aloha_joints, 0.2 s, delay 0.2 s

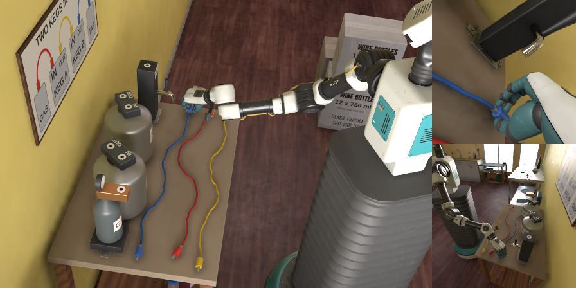R joints 12 35 62 -13 -41 40, 460 -641 784, -1 -41 -91, 81 -54 23, 13, tips 13 32 124, 24 60 126, 7 60 125, -10 40 60, -21 40 54. Torso joints 360. Base. Camera 918 954 2163, -25 -68 -69, -96 28 7
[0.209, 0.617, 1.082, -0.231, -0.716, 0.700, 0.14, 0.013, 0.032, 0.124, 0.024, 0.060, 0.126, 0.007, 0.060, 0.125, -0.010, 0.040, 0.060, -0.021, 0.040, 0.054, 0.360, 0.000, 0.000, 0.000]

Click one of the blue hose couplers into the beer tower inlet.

[-0.017, 0.788, 1.356, -0.182, -0.758, 1.096, 0.01, 0.017, 0.050, 0.118, 0.022, 0.050, 0.122, 0.006, 0.052, 0.122, -0.010, 0.041, 0.057, -0.021, 0.040, 0.052, 0.360, 0.000, 0.000, 0.000]
